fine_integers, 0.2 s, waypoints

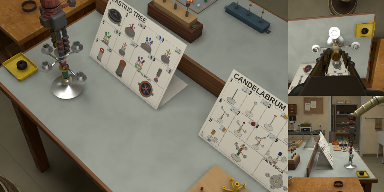R 615 -80 242, 0 1 -100, -13 99 0, 40. Camera 201 -1184 1382, 37 50 -78, 81 -58 1
61516,-8041,24172,-2006,31314,81,4041

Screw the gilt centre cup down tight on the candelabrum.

61507,-8037,24105,-7418,30510,90,4038
